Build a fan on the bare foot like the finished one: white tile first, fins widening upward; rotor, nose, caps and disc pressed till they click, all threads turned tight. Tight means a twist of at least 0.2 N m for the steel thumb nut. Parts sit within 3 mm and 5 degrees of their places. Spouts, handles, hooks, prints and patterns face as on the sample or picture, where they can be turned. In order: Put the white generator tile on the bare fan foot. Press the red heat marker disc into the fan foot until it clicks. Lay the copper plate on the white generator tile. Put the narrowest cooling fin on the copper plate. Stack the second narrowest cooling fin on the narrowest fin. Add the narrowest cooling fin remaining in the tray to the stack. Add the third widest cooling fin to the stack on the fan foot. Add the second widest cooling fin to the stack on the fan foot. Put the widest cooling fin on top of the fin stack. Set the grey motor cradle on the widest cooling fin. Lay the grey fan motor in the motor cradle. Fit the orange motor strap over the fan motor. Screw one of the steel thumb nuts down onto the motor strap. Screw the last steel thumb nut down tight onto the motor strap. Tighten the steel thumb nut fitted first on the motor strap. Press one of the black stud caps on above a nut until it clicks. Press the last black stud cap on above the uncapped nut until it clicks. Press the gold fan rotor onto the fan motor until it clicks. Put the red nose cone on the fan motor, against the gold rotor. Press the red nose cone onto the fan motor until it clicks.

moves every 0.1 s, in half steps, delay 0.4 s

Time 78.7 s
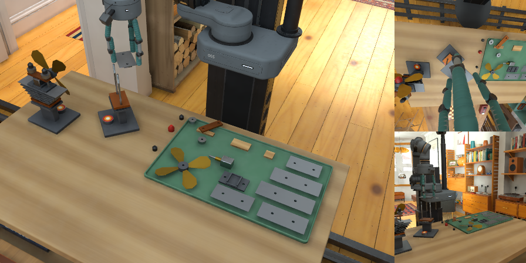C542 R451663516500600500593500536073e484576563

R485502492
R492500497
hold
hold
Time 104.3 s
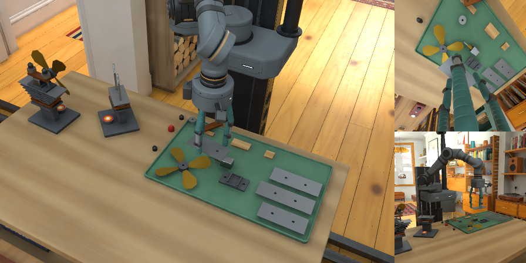C542 R509684455500600501561499579073e501589511

R413456576504526501500
R411460577504524501500e469486568
R411466577502524500500
R411470577502522500500
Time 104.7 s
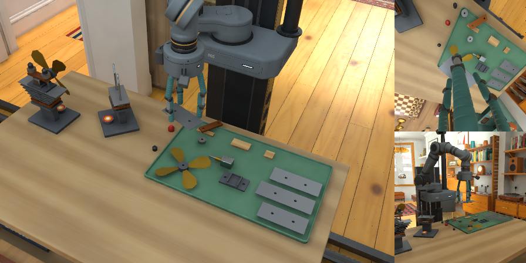C542 R493673469500600501573500569073e494582524

R409478577502520500500
R411486575502520500500
R418496570502516500500
R427504564502512502500
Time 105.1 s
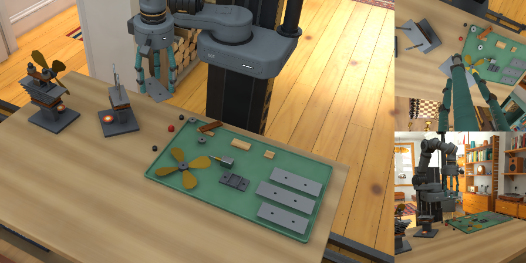C542 R474664486500600502584499554073e487578541

R442512550502508502500
R456516538500506500500
R472516524500504500500
R484512514
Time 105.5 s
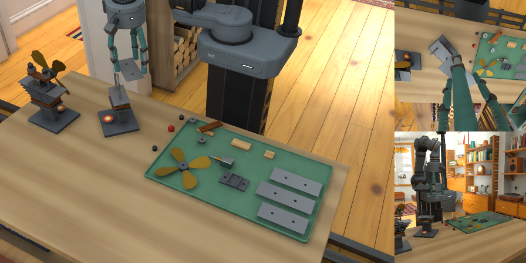C542 R455661503501600502591498541073e482576552

R493506505
hold
R500498500
hold
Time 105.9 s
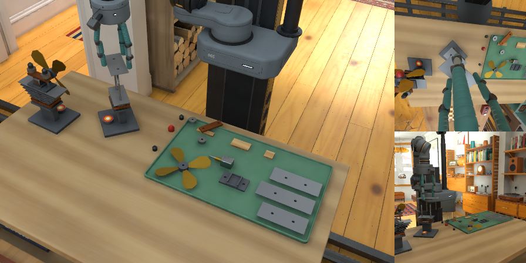C542 R445664512502600502593498536073e479577556

hold
hold
hold
R500502500
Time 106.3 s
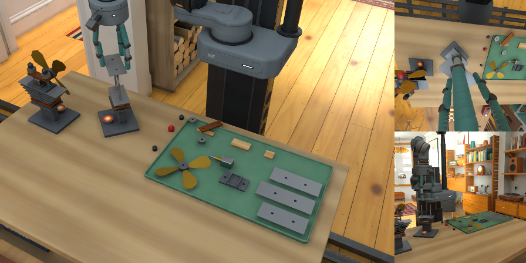C542 R444665513501600503593498536073e479577556

R502506502500502502500
R502510502
R500510502
R500510500
R500510500
R500512500
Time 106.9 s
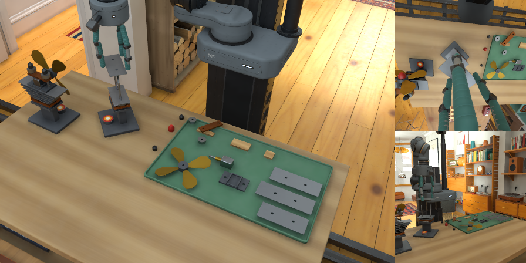C542 R444666513500600502593499536073e479577556

R500512500500500500500
R500510500
R500506500
hold
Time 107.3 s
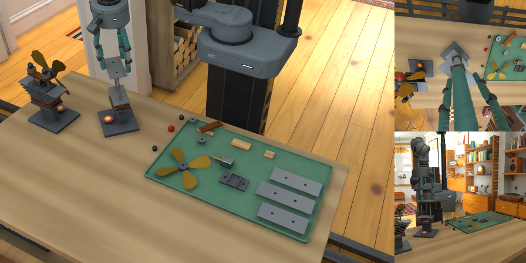C542 R444668513500600502593499536073e478577556

hold
R500514500
R500532500
R500556500e489518490
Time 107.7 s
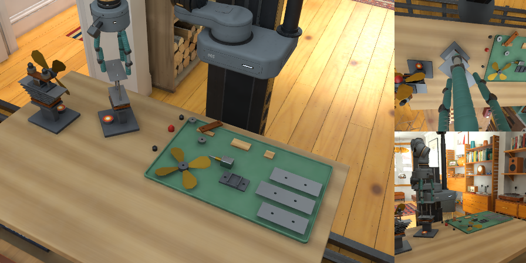C542 R444670513500600503593499536073e478578555

R500572500e486524486
R500576500e485528481
R498576500e483526479
R498548500
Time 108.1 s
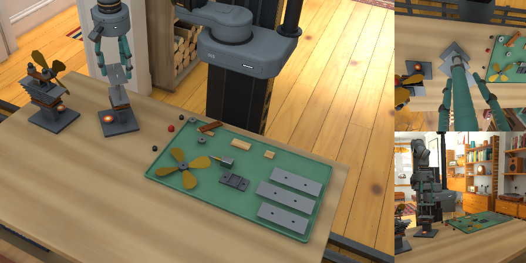C542 R444675513500600503593499536073e477578554

R500522500
R500508500
R498502500500500500510
R500500500500500500509
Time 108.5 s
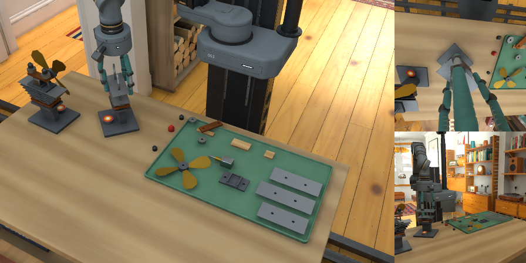C542 R444690513500600503593499536072e474584550

hold
hold
hold
hold
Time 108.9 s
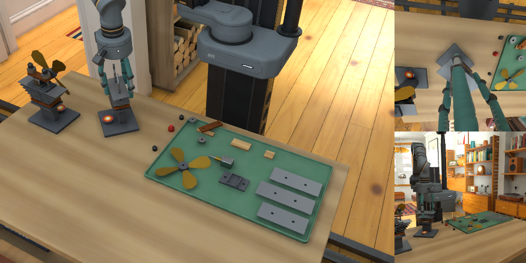C542 R444692513500600502593499536076e473585550

R500486500
R500466500
R503438496500498500500
R509416491500494500500
R525400480500492500500
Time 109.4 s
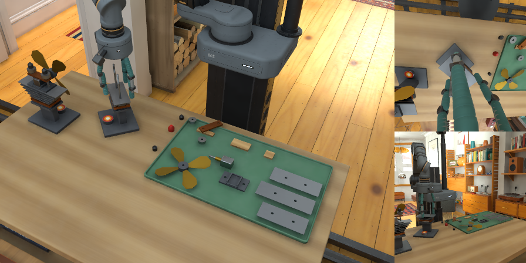C542 R444691513500600502593499536081e474585550

R544398466500490498500
R563412449500490498500
R579430437502488500500
R590452429502486500500
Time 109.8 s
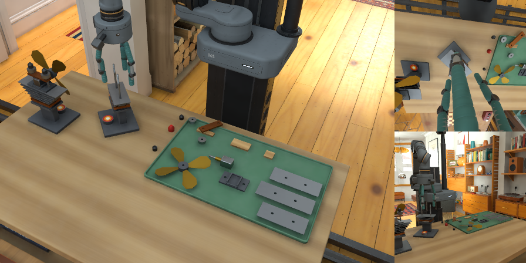C542 R447673511500600501592500539081e479578554

R597470424500486500500
R599486424500484498500
R599498424498484498500
R599508422498484500500e526516439
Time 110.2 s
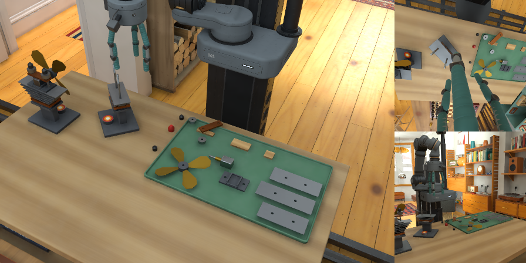C542 R460658500499600501589500546081e484575553

R599514422498482500500
R597522426498482500500
R595528424498482500500
R595532426498482498500
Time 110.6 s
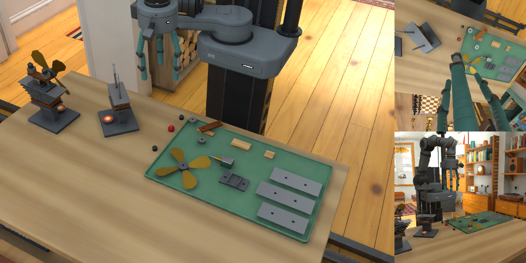C542 R481656483499600501583500556081e490575542

R595536426496482497500
R590540427496482499500
R590544429496482499500
R588550427496482499500e550548429
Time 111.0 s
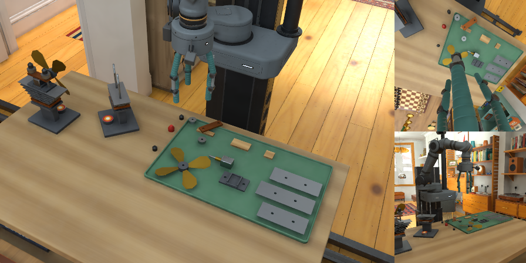C542 R506662464499600501573500568081e499581521

R588552429496484499500
R586556430496484499500
R584560430496484499500
R581564432498486500500
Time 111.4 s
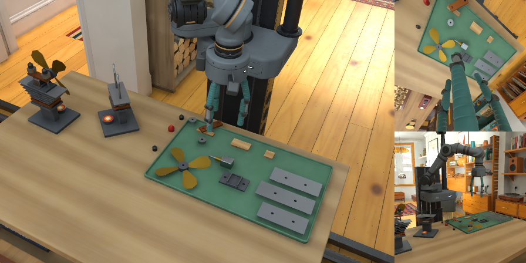C542 R526671448499600500563501578081e510590504

R579568433496486501500
R577576435496488501500
R572580438496488499500
R559580448496490499500
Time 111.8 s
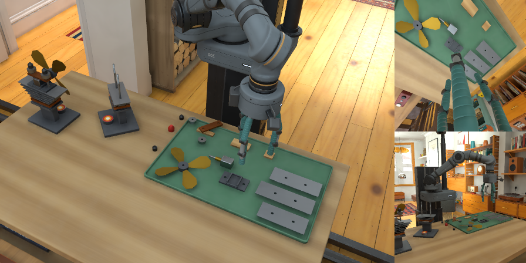C542 R543682435499600499555501584081e520598492

R545578458496492499500
R529568472
R515558484496498497500
R504540490
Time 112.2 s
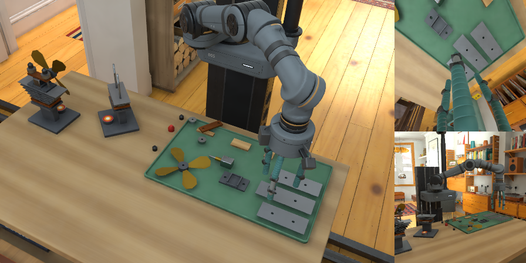C542 R560699421498600498546502589081e535613477

R497524495498498500500
R496512499
hold
hold
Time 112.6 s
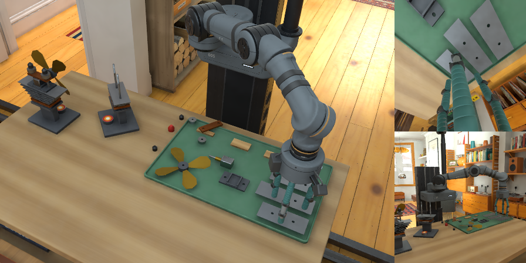C542 R566713416499600497544503590081e542624470

hold
hold
hold
R500502500
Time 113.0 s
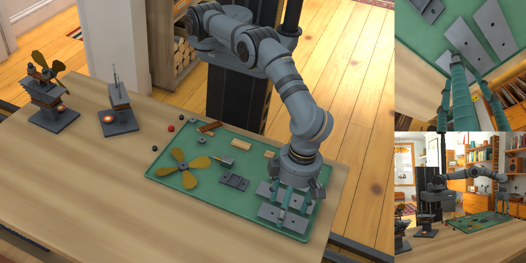C542 R565715416499600497543503590081e542626470

R500506502
R500510502502502498500
R500512502
R498510500500500500500
R500508500
R500508500
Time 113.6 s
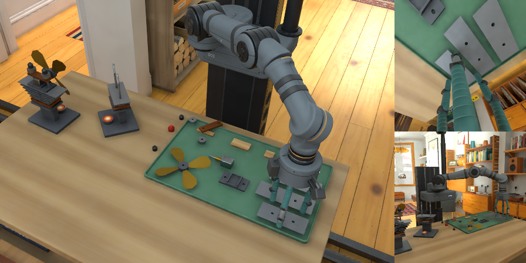C542 R565716416499600497543503590081e542627470

R500506500
hold
R500500500
hold
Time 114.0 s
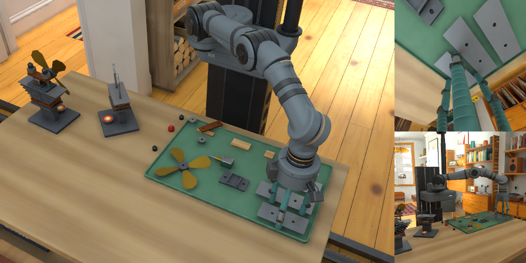C542 R565718417499600498543503590081e542628469

hold
hold
hold
hold
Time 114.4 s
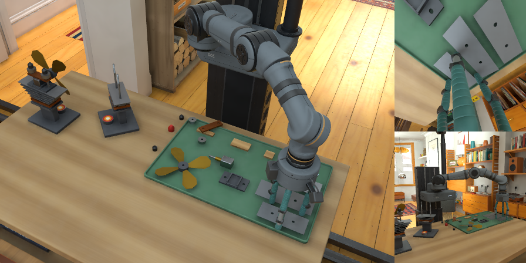C542 R565719417499600497543503590081e542628469

R500500500500500500488
hold
hold
hold
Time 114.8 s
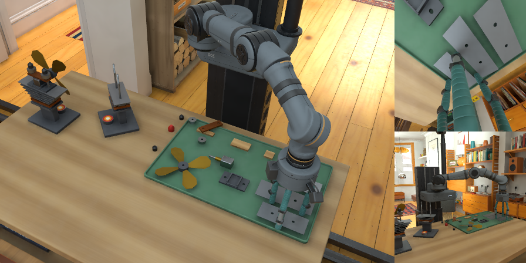C542 R565719417499600498543503590081e542628469

hold
hold
hold
hold
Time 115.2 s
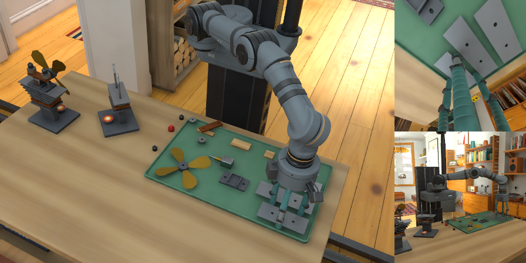C542 R565718416499600497543503590074e542628469

R500488500
R498470502
R489440506500502500500
R477418519500506500500
R454410537500508500500
R433416554502510500500
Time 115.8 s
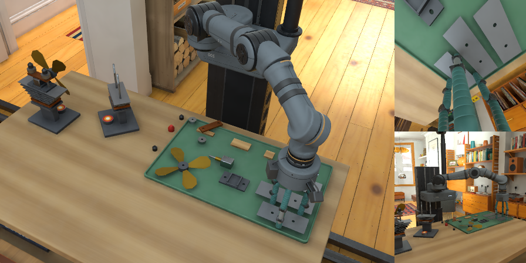C542 R565718417499600498544503590073e542627470

R417428562502514500500
R413438567504516501500
R410446571504516501500
R408452573502518500500
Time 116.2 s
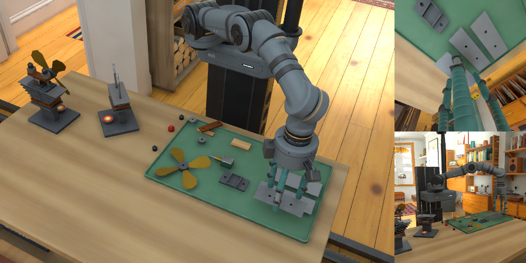C542 R558699422499600496547504588073e533611479

R407456575502518500500
R407458575504520501500
R405462574504520501500e444462576
R403466574504520501500e446470575
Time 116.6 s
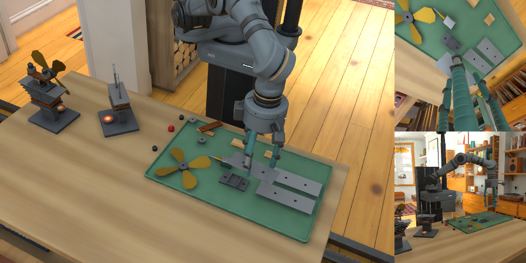C542 R541688435499600497556503583073e521600491

R403466576502520500500
R401468576502522500500
R403472576502522500500
R403474574502520500500
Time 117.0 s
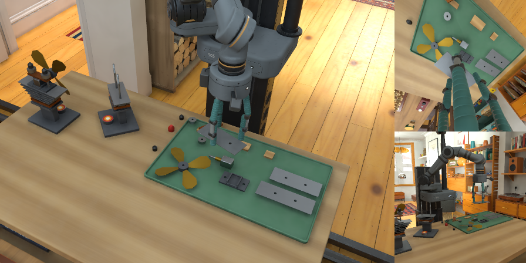C542 R518677454499600497569503572073e505588513

R401474576502520502500
R401476576502520502500
R401478576502518500500
R401480576504518501500
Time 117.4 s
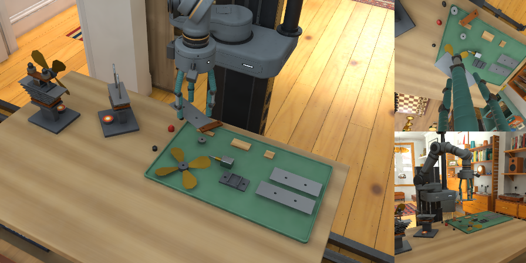C542 R500671469499600498579502562073e497582527

R401484576502516500500
R401486574502514502500
R410488569502512502500
R420494560502510500500
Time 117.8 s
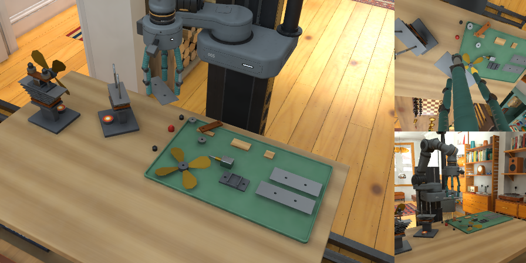C542 R478666486498600498587503550073e489577543

R436502549500508500500
R449506539500506502500
R468508525
R484510512
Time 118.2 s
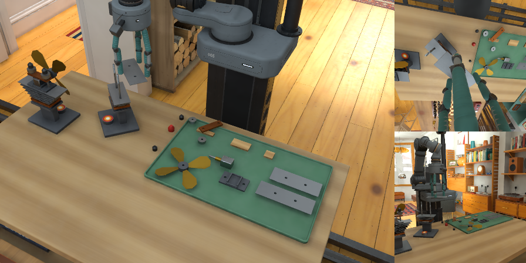C542 R457663502498600499592502540073e484575554

R493508503
hold
hold
hold
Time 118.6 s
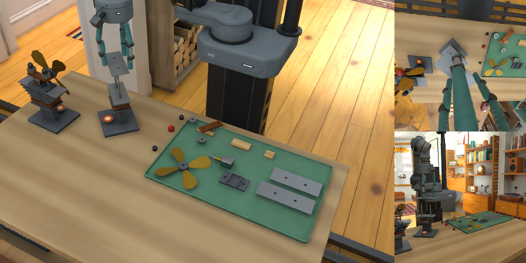C542 R446664511498600499593502536073e481575558

hold
hold
hold
R500502500
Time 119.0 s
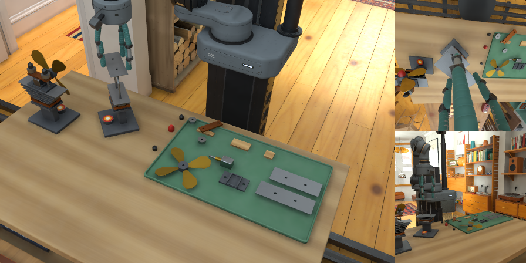C542 R445665512498600499593502536073e481576558

R500506500500502500500
R500508500
R500510500
R500510500e498510502
R500510500
R500510500
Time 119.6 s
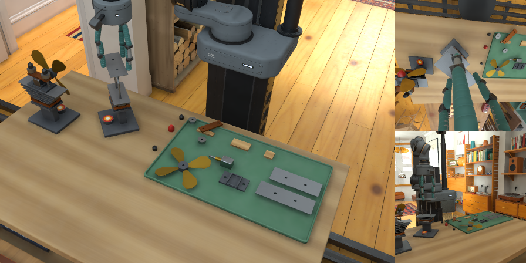C542 R445665512498600499593502536073e480576558

R500512500
R500512500
R500506500
hold
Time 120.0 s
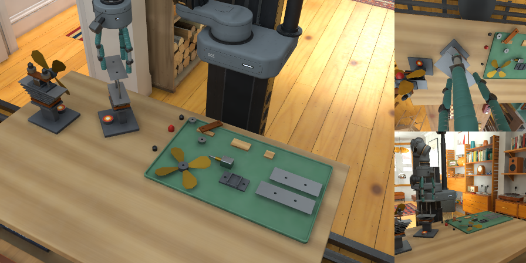C542 R445668512498600499594503535073e480577558

hold
R500512500
R500528500
R500550500
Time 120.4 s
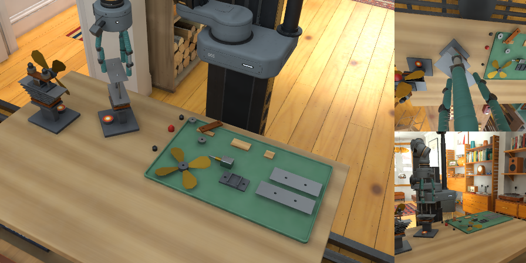C542 R445670512498600499594502535073e480578557

R500566500
R500566500
R500554500
R500536500
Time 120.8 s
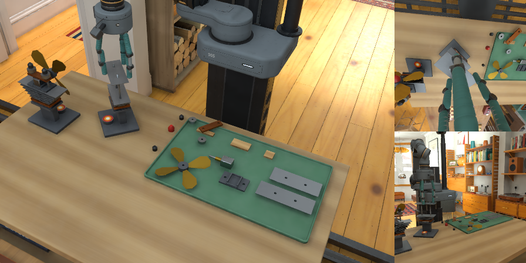C542 R445674512498600499594502535073e478579556

R500520502
R500508502
R500502500500500500510
R500500500500500500508
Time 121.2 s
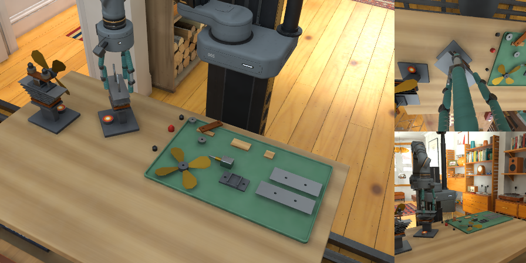C542 R445687512498600499594502535073e476582552

hold
R500500500
hold
hold
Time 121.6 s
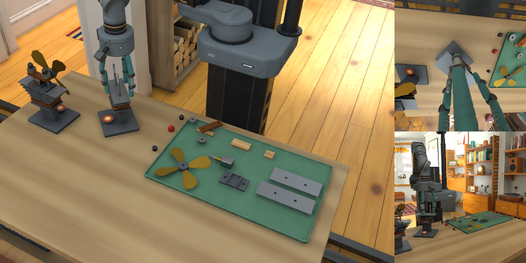C542 R445689512498600499594502535076e476583552

R500486500
R502468500
R504438499500496500500
R511414494500494500500
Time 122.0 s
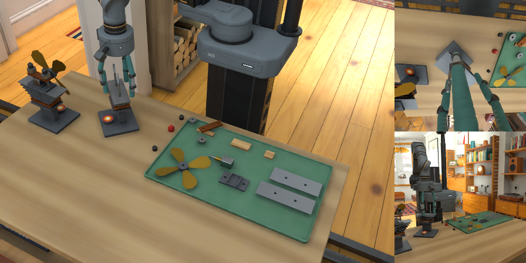C542 R445689512498600499594502535081e476583552

R531402485500492498500
R554402476502490498500
R579420464502488500500
R598444455502486500500
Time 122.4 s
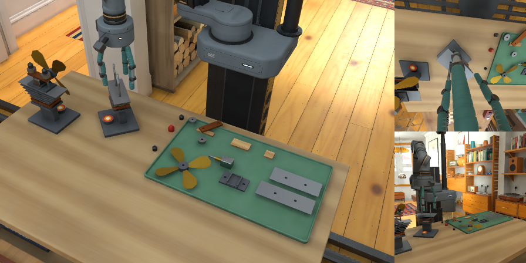C542 R446677511497600498593503538081e479578556

R611472450502484498500
R613492449502484498500
R613508449502484498500
R611518448500482498497e525510457
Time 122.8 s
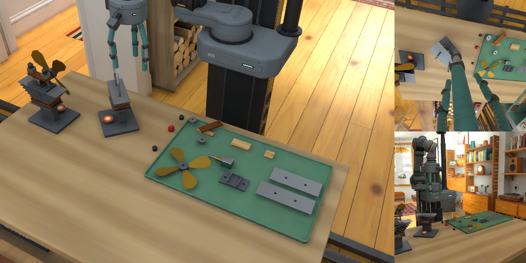C542 R462659504497600498589503545081e487573557

R611526450501482496500e526514451
R611532452499482496500e530516450
R607538450498480498500e533516444
R607542452498480498500
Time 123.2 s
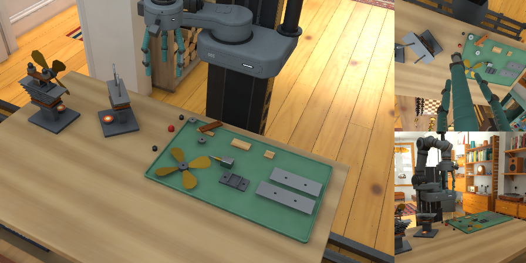C542 R484659493497600500583502555081e491573552

R607544452498482498500
R605548452498482498500
R603552451498480498500
R603554451498480498500
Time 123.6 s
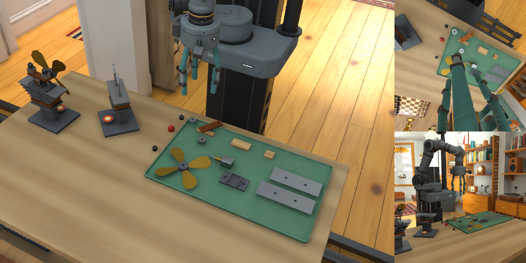C542 R508667482498600500575501567078e498576540

R601556451498482498500
R599560451498484498500
R598562453498484498500e564558437
R596564454498484498500
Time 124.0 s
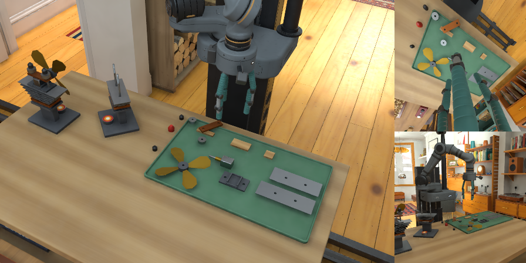C542 R531677472499600500564501577078e509582525

R596566454498486498500
R592568454498488498500
R584566456496490497500
R571560462496492497500
